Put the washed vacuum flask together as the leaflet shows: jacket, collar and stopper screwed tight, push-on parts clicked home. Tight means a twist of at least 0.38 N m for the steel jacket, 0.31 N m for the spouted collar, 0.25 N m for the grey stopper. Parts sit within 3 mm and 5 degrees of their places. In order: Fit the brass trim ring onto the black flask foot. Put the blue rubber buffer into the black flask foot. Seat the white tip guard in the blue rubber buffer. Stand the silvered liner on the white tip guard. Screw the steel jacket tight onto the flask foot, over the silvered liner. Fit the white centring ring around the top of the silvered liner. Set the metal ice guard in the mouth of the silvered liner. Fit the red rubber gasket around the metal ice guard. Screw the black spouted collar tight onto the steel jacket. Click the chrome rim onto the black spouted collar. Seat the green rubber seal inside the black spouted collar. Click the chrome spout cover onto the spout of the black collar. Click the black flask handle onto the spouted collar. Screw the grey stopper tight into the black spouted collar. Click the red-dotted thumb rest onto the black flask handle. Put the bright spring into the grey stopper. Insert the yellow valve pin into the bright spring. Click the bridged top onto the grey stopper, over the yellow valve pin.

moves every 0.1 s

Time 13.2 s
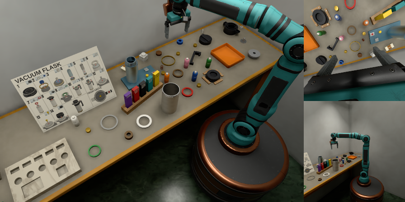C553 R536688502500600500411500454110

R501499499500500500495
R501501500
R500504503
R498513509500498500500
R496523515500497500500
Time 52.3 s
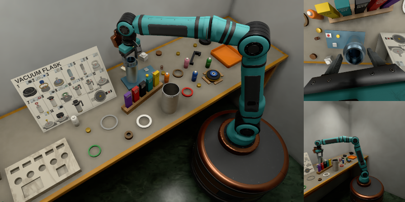C553 R475713475500600500434500425076

R502502500
hold
hold
R501498499500500500474
hold
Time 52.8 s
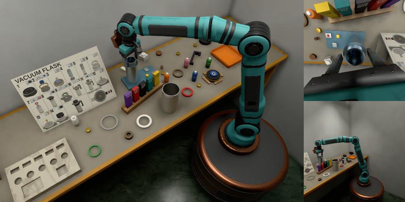C553 R475714475500600500434500425063

hold
R501499500
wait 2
R501495500
R501490500
R502478500
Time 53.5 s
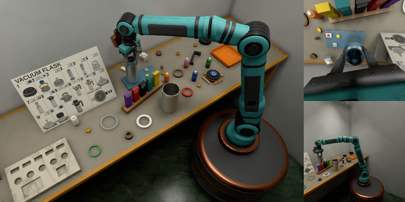C553 R475712475500600500434500425055

R503466499
R507453500500499500500
R513447500500496500500
R522447501500490500500
R532451502500482500500
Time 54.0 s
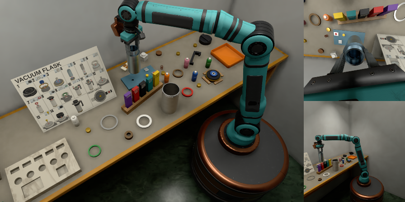C553 R480692476500600500440500420055

R543460503500473500500
R551468504500466500500
R558475504500462500500
R561479504500461500500
R562482505500461500500
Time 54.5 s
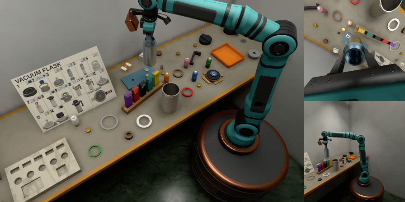C553 R501681477500600500484500401055

R563485505500461500500
R564488505500461500500
R565491505500461500500
R565496505500461500500
R565500505500461500500
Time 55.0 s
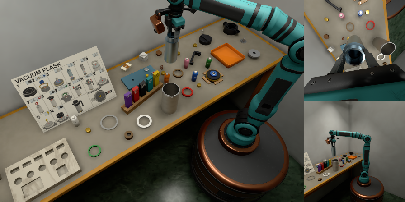C553 R532677480499600500548500412055

R564505505500461500500
R563509504500461500500
R562515504500462499500
R562519504500463499500
R561522505500464499500
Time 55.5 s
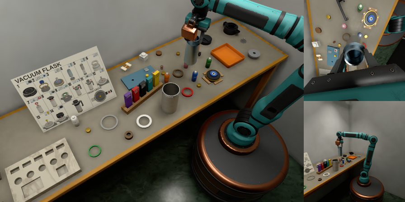C553 R559683482500600499589500455055

R560523505500464500500
R559525505501464500500
R558526504501465500500
R557526504501465499500
R554525504500467499500
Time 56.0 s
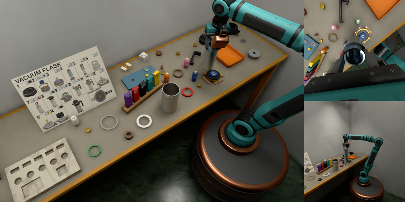C553 R585695484499600500600501508055

R545524504500472499500
R535523503500479499500
R521518501501488499500
R510513500
R503506500
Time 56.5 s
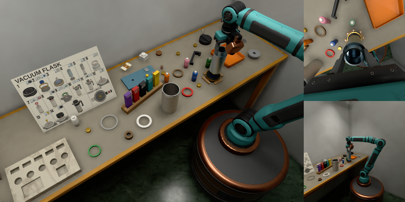C553 R597704485500600500595500532055

R500502500500500500500
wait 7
R500499500
R499500499
hold
R500499499
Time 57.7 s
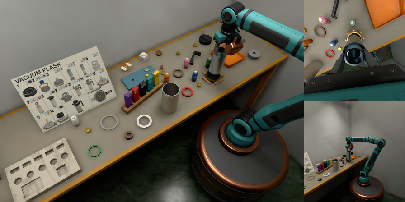C553 R596704485500600500595500532055

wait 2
R500499499
R500501499
R500503499
R500505499
R500506499
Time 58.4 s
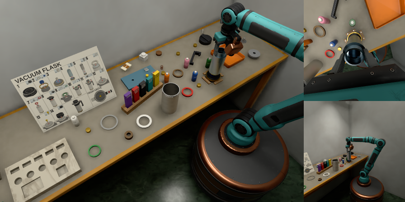C553 R596705485500600500595500532055

R500506499
R500506500
R500505500
hold
R501501499500500500517
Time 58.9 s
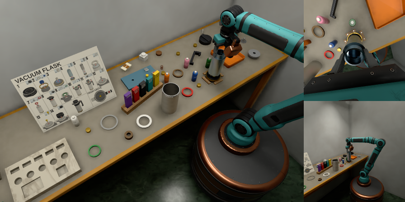C553 R596709485500600500595500532055

hold
hold
hold
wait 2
R500495499
R499490499
